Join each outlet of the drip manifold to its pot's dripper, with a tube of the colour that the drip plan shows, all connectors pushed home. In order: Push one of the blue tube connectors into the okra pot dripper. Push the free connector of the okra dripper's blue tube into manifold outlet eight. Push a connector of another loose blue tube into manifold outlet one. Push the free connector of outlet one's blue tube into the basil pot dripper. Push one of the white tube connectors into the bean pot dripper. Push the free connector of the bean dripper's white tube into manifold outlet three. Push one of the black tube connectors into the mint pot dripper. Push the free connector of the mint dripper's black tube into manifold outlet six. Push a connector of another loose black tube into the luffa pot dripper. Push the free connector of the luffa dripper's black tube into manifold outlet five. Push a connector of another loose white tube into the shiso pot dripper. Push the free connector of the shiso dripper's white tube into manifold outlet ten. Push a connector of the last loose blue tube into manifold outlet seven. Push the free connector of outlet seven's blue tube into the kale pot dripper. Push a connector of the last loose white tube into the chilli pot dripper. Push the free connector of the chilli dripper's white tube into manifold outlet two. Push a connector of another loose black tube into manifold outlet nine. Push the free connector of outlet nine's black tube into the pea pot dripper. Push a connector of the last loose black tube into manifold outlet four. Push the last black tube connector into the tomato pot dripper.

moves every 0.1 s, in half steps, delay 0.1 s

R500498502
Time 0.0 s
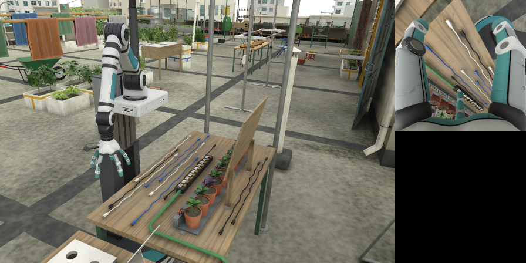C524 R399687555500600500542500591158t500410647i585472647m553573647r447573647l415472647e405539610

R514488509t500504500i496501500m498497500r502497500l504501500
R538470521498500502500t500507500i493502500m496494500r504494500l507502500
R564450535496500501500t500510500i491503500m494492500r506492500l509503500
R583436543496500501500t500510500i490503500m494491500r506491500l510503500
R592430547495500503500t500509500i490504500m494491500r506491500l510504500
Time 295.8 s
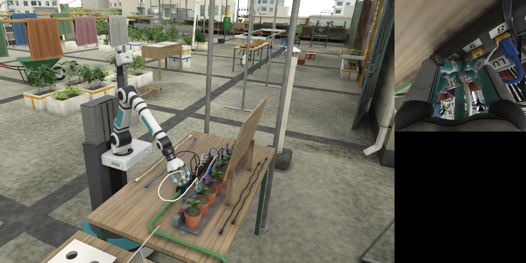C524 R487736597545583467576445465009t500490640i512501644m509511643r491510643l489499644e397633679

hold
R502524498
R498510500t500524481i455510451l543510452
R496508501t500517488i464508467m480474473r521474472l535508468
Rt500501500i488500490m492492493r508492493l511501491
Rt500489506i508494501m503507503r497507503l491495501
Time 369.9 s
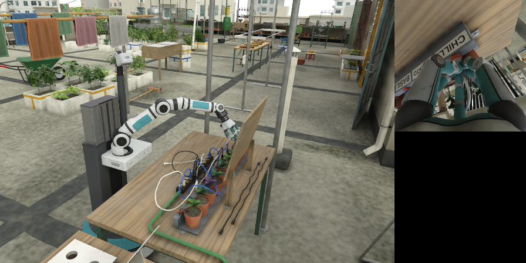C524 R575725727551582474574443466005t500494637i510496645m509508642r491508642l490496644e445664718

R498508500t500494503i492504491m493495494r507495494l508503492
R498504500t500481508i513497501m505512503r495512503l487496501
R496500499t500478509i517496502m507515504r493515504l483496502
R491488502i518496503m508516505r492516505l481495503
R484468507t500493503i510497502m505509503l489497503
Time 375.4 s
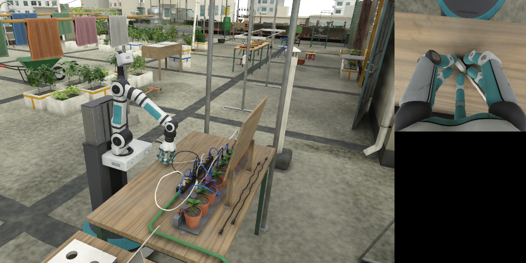C524 R454742668484599496595517527031t500477646i523493647m513519647r486519646l478493647e381628698

R498512500
hold
hold
R498504500
Rm501501501
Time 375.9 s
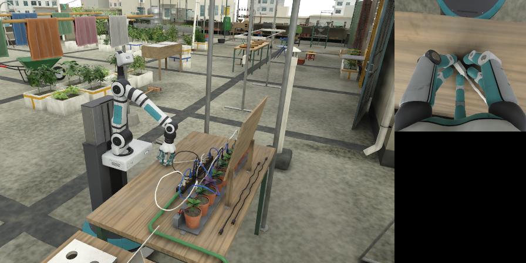C524 R454744668484599496595517527030t500476646i523493647m513519646r486519646l478493647e382628698

Rr500501501
hold
R497506497
Rr500502501
Rt500501500m501502501
hold
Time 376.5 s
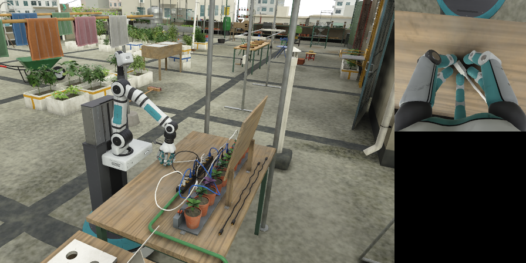C524 R454744668484599496595516527030t500476647i523493647m514518646r487518646l478493647e382628698

hold
Ri499500500
R498508500i496501500m498498501r501498501l503501500
Ri495501500m497497501r502497501l505502500
Ri495502500
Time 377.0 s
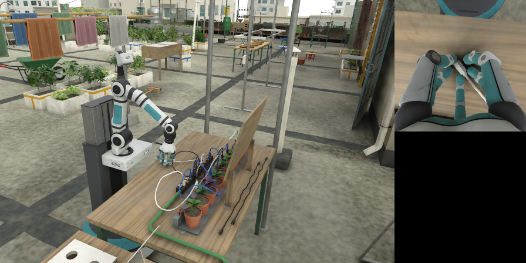C524 R454744668484599496595516527030t500476647i522493647m514518646r487518646l478493647e382628698

Ri494502500r500501501l505502500
R494508499i494502500m500502500r499502500l505502500
Rt500501499i494502499m500502500l505501500
Ri494502499l505501500
Ri498501499m500501500l501500499
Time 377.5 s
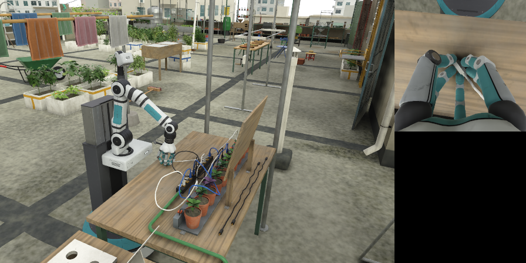C524 R454744668485599496595516527027t500476647i514496647m512516646r487516646l485495647e382628698

Rt500504499i496501498m498498499r502498499l504501497
hold
R498504500498500508500
R500498500494500519500
R502496500492498525500
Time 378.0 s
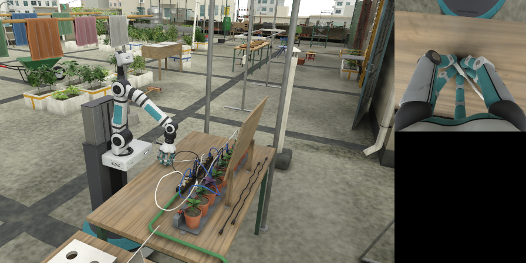C524 R454744668481598495594520526026t500477647i513496647m512516646r488516645l486496646e385628697

R504498501492500527500t500502499i496501498m498498499r502498499
R502498500495500521500
R500498498498500510500
Rl503501499
hold
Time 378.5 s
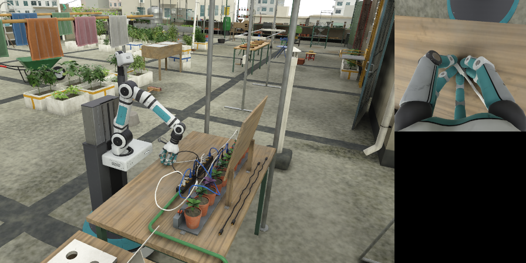C524 R454744668464593490589537525026t500477646i513496647m512515646r488516646l486496646e394630695

hold
hold
R498500500
hold
R496502499
hold
